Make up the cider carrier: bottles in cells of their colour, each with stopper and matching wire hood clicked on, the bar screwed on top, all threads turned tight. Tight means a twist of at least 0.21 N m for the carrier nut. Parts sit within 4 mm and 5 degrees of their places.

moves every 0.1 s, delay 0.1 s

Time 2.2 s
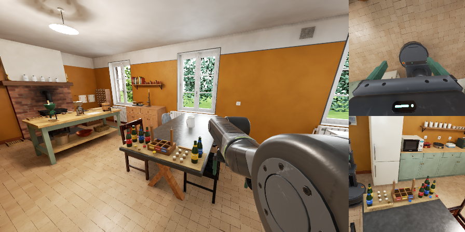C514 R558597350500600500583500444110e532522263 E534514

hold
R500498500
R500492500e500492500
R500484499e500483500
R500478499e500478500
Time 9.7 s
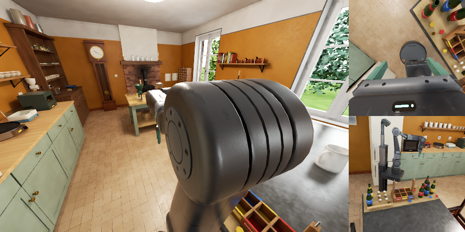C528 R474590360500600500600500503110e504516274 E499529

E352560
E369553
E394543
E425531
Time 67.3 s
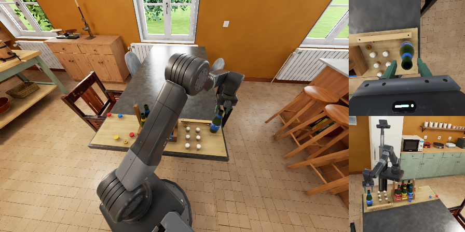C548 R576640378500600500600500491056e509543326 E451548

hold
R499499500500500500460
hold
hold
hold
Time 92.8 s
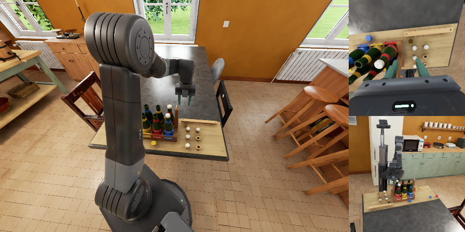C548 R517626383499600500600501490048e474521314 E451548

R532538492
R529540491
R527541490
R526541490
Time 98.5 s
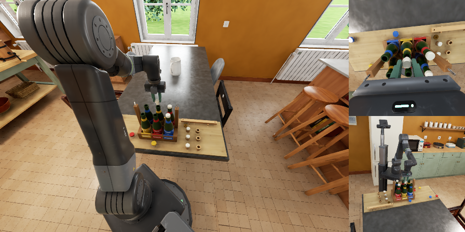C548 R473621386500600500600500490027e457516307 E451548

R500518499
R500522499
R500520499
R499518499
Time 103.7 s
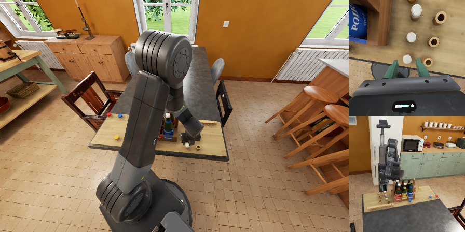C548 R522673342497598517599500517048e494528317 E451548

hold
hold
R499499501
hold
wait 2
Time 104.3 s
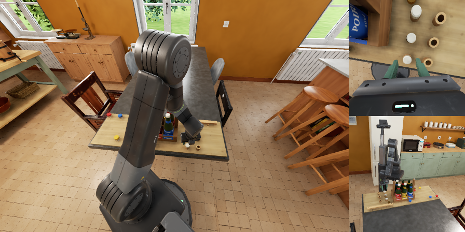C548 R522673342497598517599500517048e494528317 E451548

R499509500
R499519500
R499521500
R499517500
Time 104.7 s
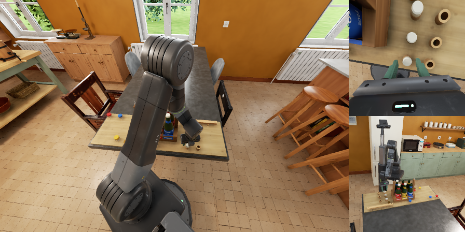C548 R522678343497598517599500517048e496531320 E451548

R499509499
hold
hold
R499500500500501500466
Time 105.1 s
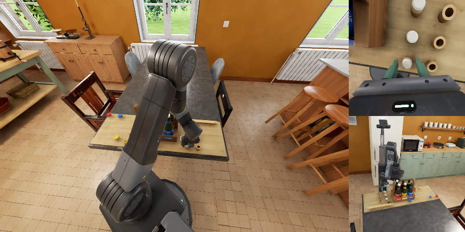C548 R522682342497598517599500517048e499535323 E451548

hold
hold
hold
hold
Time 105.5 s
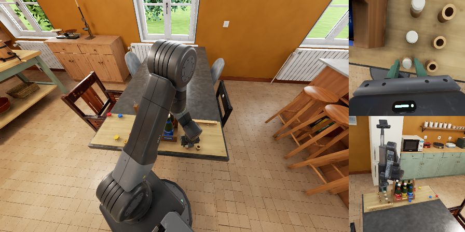C548 R522682343497598517599500516027e499535323 E451548

hold
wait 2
R499483500
R498466500
R490456499500501499500
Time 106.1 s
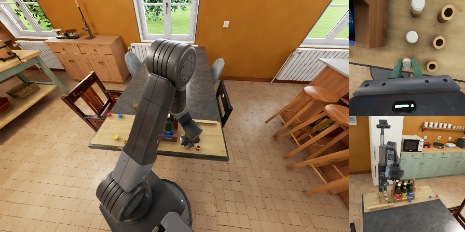C548 R522677343497598517599500516026e494529318 E451548

R482453501500503500500
R475453502500504500500
R470456503500505500500
R467458503500505500500
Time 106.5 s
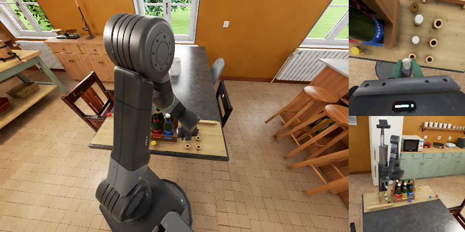C548 R514657343498598517599500511026e477516303 E451548

R467458503500505500500
R467458503500506501500
R467458505500506501500
R466461511500505500500
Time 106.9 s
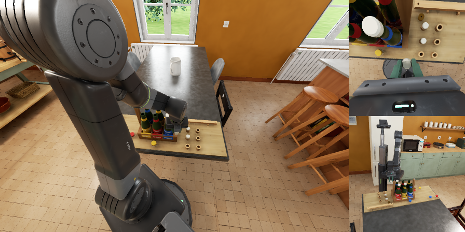C548 R501641345500599517600499504026e466510288 E451548

R464465518500505500500
R463471525500505501500
R464475529500505501500
R465480532500504501500
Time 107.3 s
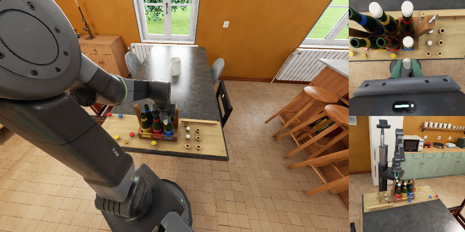C548 R484624354502599517600499495026e458508276 E451548

R467486531501504501500
R475497524
R484505515
R493505507
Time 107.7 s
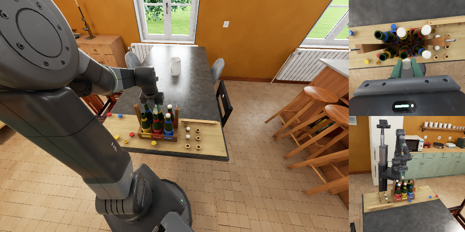C548 R472620365502598517600500490026e457509282 E451548

R498502501
hold
hold
hold
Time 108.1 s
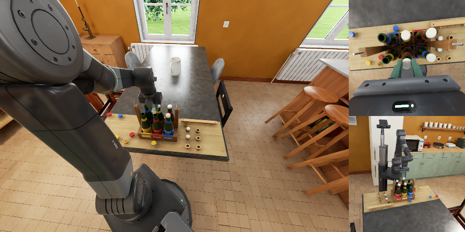C548 R471621366502598517600500490026e456509282 E451548

hold
hold
R500500499
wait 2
R500509499
R501518500
R500521500
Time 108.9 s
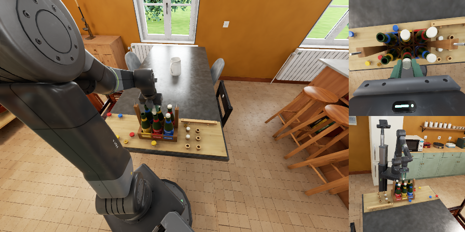C548 R471625366502598517600500490026e456509285 E451548

R500521500
R500519499
R500516499
R500513498
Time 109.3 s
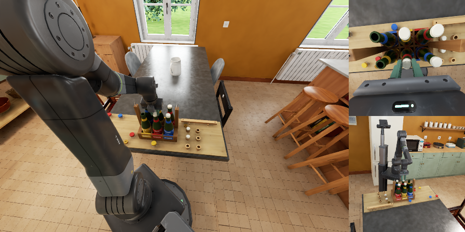C548 R471631367502598518600500490026e456510290 E451548

hold
hold
R500504498
R500497498
R500495498
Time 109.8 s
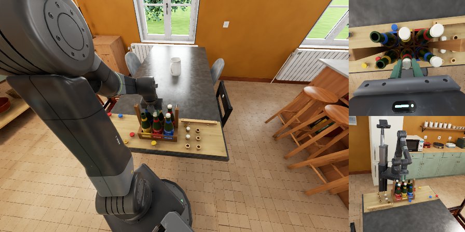C548 R471630367502598519600500490026e456510290 E451548

hold
hold
hold
R499499499
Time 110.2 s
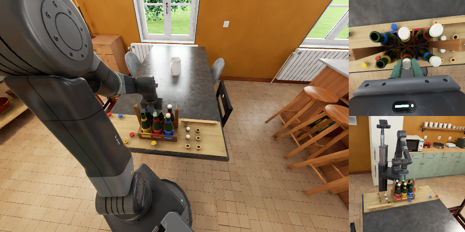C548 R471630366502598518600500490026e456510289 E451548

R499501499499500500522
hold
R500499499500500500500
hold
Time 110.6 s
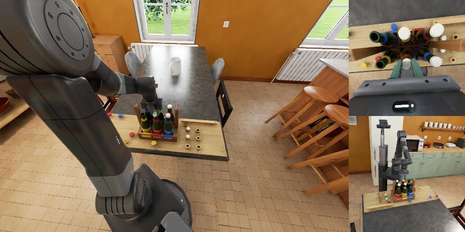C548 R471630367502598518600500490047e456510289 E451548

hold
R499500499
hold
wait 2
R501487497
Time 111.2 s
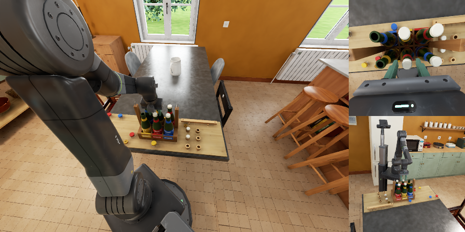C548 R471630367502598517600500490048e456510289 E451548

R505476494
R514477486501498500500
R524486477502497500500
R533497472503496499500
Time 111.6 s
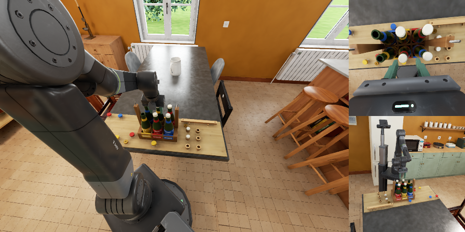C548 R476622362501598518600500492048e457509282 E451548

R538507472503496499500
R541518478503495500500
R541526486503495500500
R540533494503496499500
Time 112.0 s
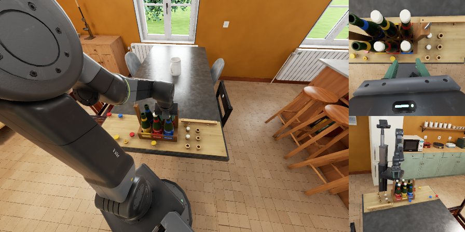C548 R493627352499597524600501499048e460508277 E451548

R537537500503496499500
R535539505503495499500
R533540508503495499500
R531541511503495500500
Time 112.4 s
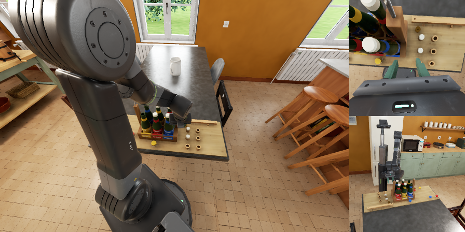C548 R509643353498596528600500507048e470512293 E451548

R529541512503495500500
R526543512503495500500
R521543510503496500500
R513538506502497499500
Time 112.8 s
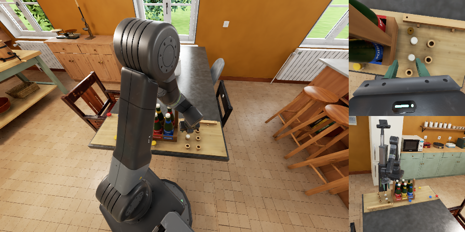C548 R522665359494594532599501515048e491526315 E451548

R506529503502498499500
R502515501
R500504500
hold
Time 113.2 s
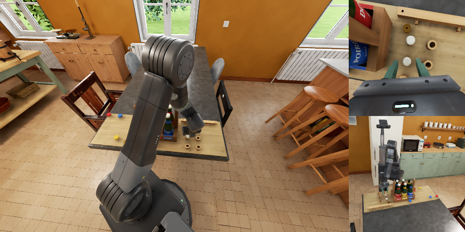C548 R524673360495594534599500516048e496531320 E451548

R498500499
hold
R499501500
R498509500
R498517500
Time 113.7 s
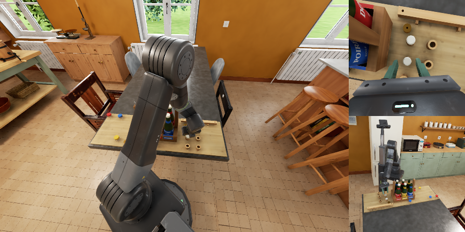C548 R524674360495594534599500516048e497533321 E451548

R498519501
R499517500
R499509499
R499502499
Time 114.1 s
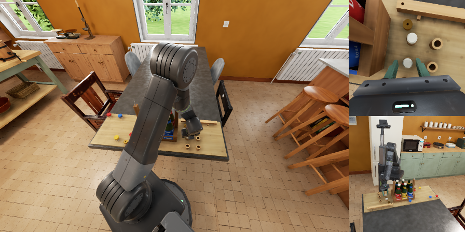C548 R523682360495594534599500516048e501537325 E451548

hold
R499499500500500500466
hold
hold
hold
